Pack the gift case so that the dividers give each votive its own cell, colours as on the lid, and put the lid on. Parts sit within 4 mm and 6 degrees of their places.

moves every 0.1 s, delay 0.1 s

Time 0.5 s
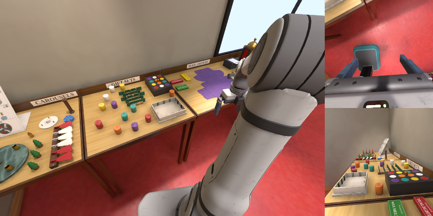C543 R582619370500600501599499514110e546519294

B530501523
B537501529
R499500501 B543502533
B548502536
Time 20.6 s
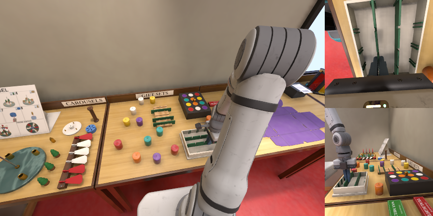C543 R566666355500600500484500599003e550526313

R500505500
R500505500
R500504500
hold
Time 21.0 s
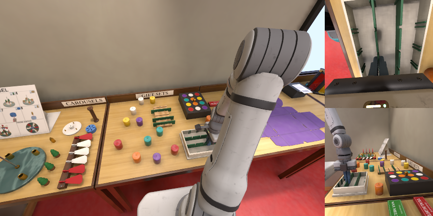C543 R566668355500600500484500599003e551527315

hold
R500500500500500500521
hold
hold
hold
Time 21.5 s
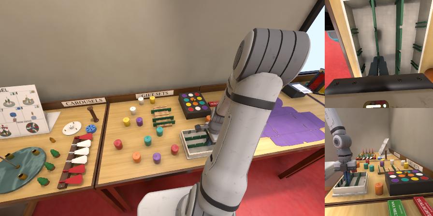C543 R566668355500600500484500599012e551527315

hold
hold
hold
R499494500
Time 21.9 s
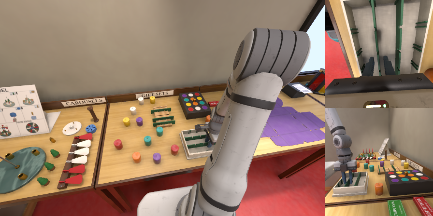C543 R566668355500600500484500599024e551527315

R499487501
R493482504
R486481509
R474485516
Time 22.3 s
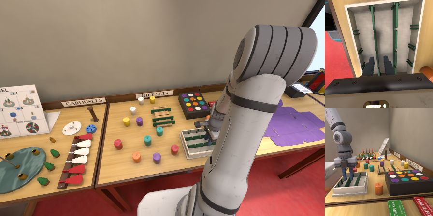C543 R563661357500600500484500599024e547524310

R463491524
R454496529500499500500
R449499532
R446500533
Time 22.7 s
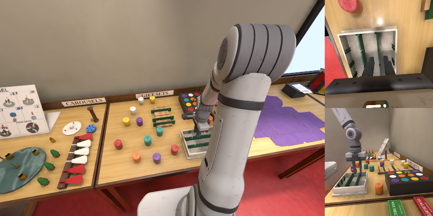C543 R547659367500600500483500599024e541525312

R446501534
R446501534
R446501534
R449502532
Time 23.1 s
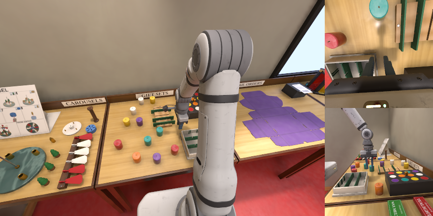C543 R524659381500600500483500599024e531529321

R455504529
R465504522
R476504515
R487503508
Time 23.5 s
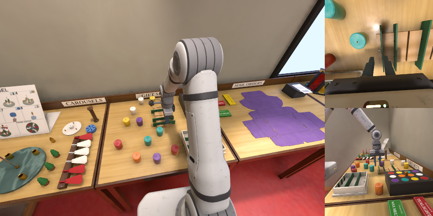C543 R507660392500600500483500599024e522535329

R496502503
hold
hold
R500506500
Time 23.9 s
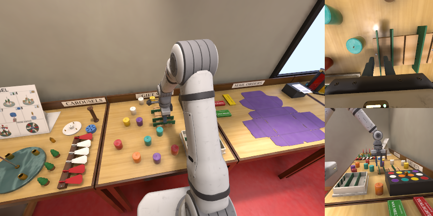C543 R504661394500600500483500599024e520536330

R500512500
R500517500
R500518500
R500513500
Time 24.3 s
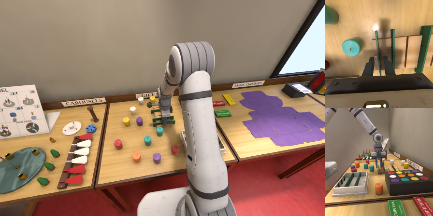C543 R504667394500600500483500599024e519538333

R500507500500499500476
hold
hold
hold
